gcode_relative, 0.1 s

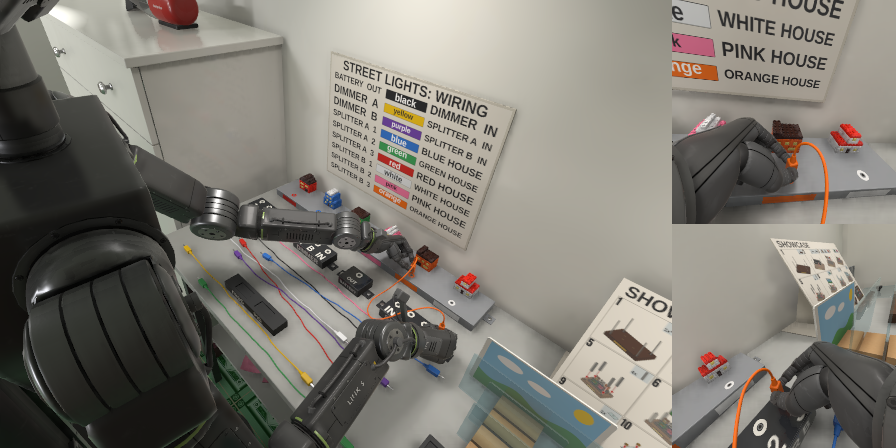R 579 -196 54, 68 41 -61, 51 -86 -1, 1, tips 13 30 104, 13 50 105, 5 38 53, -9 36 47, -19 35 43. L 661 -21 55, 26 -70 -66, -93 -36 1, 1, tips 13 -30 104, 13 -50 105, 6 -38 53, -9 -36 47, -18 -35 43. Base. Camera 101 -437 701, 48 63 -62, 82 -57 5

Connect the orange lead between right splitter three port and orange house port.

T1 G91 G1 X0.2 Y0.4 Z-0.5 A0.0 B0.0 C0.0 S0.0
T1 M100 (thumb) -0.3 1.2 -0.3
T1 M100 (index) -0.1 -1.3 -0.1
T2 G91 G1 X-0.3 Y-0.2 Z-0.4 A0.0 B0.0 C0.0 S0.0
T2 M100 (thumb) 0.2 -1.7 -0.5
T2 M100 (index) -0.3 2.1 -0.9
